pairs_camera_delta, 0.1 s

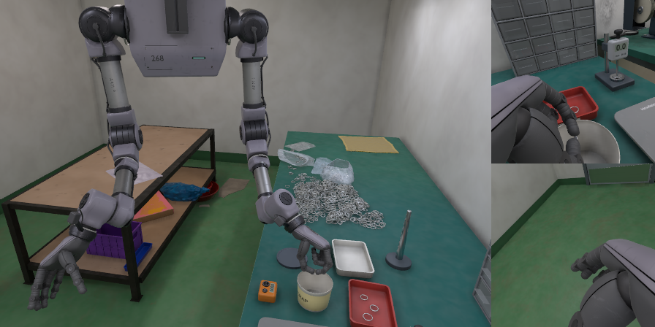R -430 306 764, 27 87 -40, -95 32 4, 96, tips 15 -12 123, 26 105 124, 5 106 125, -16 106 122, -40 102 103. L 195 310 922, -2 99 -13, -96 2 28, 0, tips 15 -37 109, 21 -53 109, 5 -44 69, -11 -41 61, -27 -39 55. Base. Camera 723, 1 -93 -38

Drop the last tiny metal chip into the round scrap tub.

R: position x=+0 y=+0 z=+0 thumb thumb_x=+0 thumb_y=+0 thumb_z=+0 | L: position x=+1 y=+7 z=+2 rotation rx=-0.5 ry=-2.4 rz=+3.9 thumb thumb_x=+0 thumb_y=-3 thumb_z=-1 index index_x=+0 index_y=+3 index_z=-1 middle middle_x=+0 middle_y=+0 middle_z=+0 ring ring_x=+0 ring_y=+0 ring_z=+1 little little_x=+0 little_y=+0 little_z=+0 | base forward=+0 left=+0 turn_left=+0.0
